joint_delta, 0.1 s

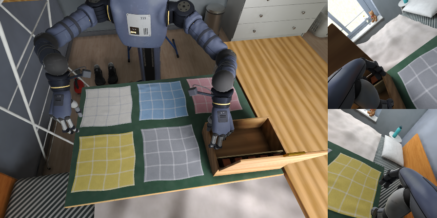R joints 86 30 -68 76 -119 78 -138, 692 -145 187, -1 8 -100, 100 5 0, 53, tips 15 13 124, 24 81 125, 7 81 125, -10 40 66, -22 39 59. L joints 68 43 -40 75 48 -82 27, 688 368 156, 2 -5 -100, -98 -18 -1, 54, tips 15 -12 124, 24 -81 126, 7 -81 125, -10 -41 66, -21 -39 59. Torso joints 578. Base. Camera 1029 220 799, -57 -5 -82, -10 100 0

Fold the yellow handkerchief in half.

R492483500446503465466501t500500500i500500500m500500500r500500500l500500501 L504462492519485480539501t500500500i500500500m500500500r500500500l500500500 B500500500
